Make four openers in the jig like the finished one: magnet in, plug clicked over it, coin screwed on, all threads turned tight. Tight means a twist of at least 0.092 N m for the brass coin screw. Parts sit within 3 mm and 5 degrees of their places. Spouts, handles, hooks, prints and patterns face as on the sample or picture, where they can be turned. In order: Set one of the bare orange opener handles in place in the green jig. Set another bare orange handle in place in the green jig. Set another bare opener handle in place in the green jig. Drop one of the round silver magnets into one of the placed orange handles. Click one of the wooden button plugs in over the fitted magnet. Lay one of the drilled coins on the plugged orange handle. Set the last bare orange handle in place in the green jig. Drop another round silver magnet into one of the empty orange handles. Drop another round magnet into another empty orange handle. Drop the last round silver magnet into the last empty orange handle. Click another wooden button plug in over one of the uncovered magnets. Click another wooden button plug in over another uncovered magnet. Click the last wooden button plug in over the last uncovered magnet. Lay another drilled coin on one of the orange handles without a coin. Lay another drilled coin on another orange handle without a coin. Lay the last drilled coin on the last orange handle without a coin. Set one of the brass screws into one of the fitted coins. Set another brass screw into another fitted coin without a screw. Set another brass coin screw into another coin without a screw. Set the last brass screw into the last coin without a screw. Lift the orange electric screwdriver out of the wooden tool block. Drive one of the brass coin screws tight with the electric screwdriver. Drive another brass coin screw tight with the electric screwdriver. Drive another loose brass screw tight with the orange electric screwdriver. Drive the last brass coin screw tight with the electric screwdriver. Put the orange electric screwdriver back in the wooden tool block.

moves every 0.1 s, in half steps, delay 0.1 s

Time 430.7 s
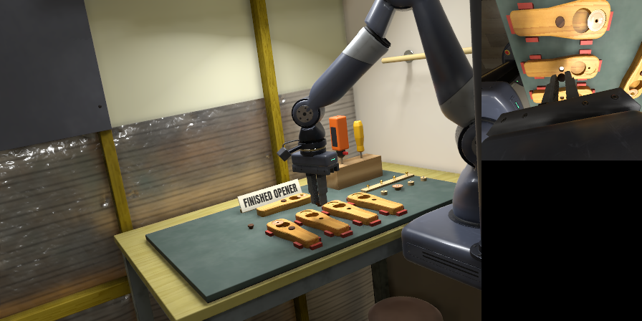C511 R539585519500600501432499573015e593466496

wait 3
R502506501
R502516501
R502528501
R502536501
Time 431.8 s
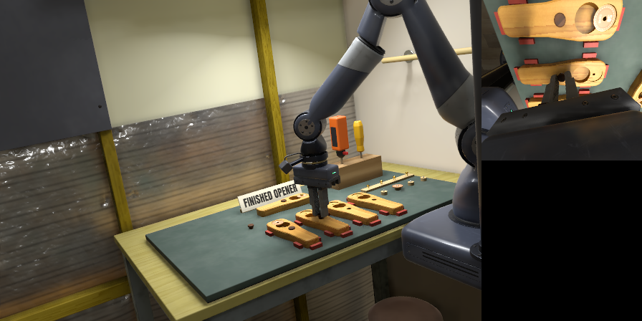C511 R539593519499600501432499573015e588469498

R502510501
R502512501
R502512501
hold
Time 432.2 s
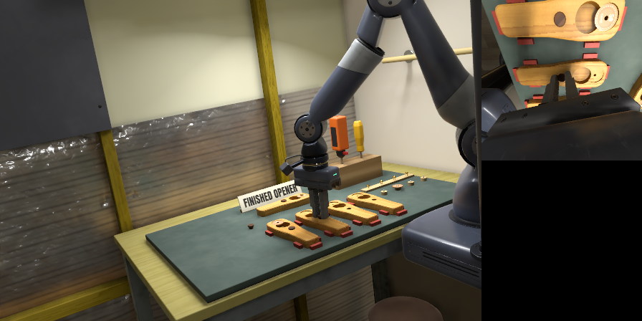C511 R539594519499600501432499573015e587469498

R502508501
hold
hold
R502502501
R502500501500502500510
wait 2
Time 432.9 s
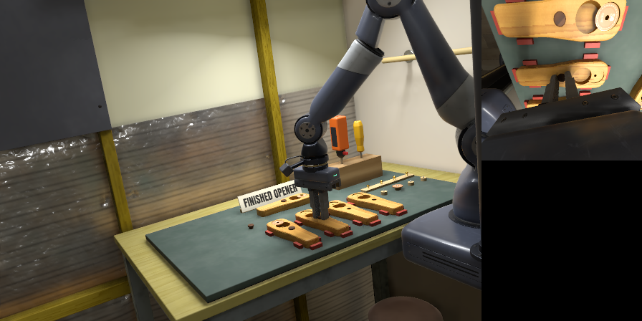C511 R539594519499600501432499573019e587469498

hold
hold
hold
R493488502
R480478505500500500505
